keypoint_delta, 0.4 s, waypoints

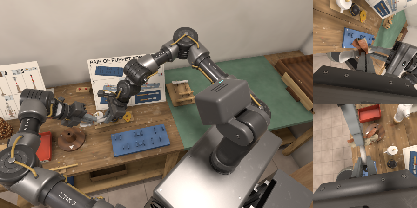R -186 818 525, -51 84 -19, -33 1 94, 14. L -237 796 506, 66 72 22, 67 -70 24, 2. Base. Camera 1047, 4 80 60, 100 -5 0

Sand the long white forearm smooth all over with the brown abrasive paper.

R501500503493499512502499486 L501501503496504498501497501 B500500500
